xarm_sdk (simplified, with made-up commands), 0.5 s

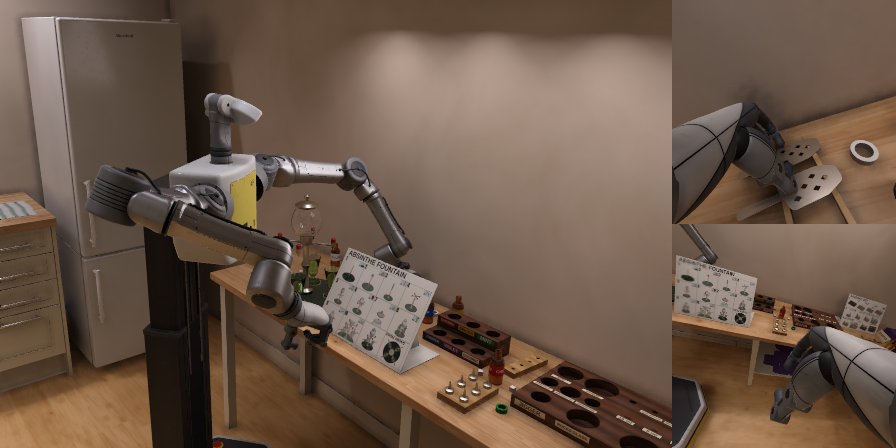R 433 -471 1132, -18 24 -95, 82 57 -1, 20, tips 16 26 122, 17 76 124, 7 47 80, -11 43 71. L 631 527 821, 27 -15 -95, -50 -86 -1, 15, tips 16 -29 123, 17 -73 124, 7 -47 74, -11 -44 65. Base. Camera 713 -1596 1782, -18 94 -30, 98 20 3
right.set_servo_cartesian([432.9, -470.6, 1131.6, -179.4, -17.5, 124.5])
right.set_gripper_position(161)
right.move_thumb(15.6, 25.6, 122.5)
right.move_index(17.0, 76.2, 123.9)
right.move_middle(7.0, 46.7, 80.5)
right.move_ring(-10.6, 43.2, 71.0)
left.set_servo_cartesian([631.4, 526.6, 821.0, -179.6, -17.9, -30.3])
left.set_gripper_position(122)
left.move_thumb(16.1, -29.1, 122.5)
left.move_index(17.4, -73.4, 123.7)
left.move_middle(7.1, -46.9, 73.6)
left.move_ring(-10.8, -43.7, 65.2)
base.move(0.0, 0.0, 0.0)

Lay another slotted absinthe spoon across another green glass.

right.set_servo_cartesian([432.9, -470.5, 1131.7, -179.4, -17.5, 124.5])
right.set_gripper_position(162)
right.move_thumb(16.0, 25.5, 122.5)
right.move_index(16.9, 76.2, 123.9)
right.move_middle(7.1, 46.7, 79.7)
left.set_servo_cartesian([631.8, 525.9, 836.3, -179.6, -17.9, -29.8])
left.set_gripper_position(0)
left.move_thumb(16.1, -38.1, 119.7)
left.move_index(18.5, -64.8, 120.7)
left.move_middle(7.1, -46.9, 69.3)
left.move_ring(-10.8, -45.7, 60.2)
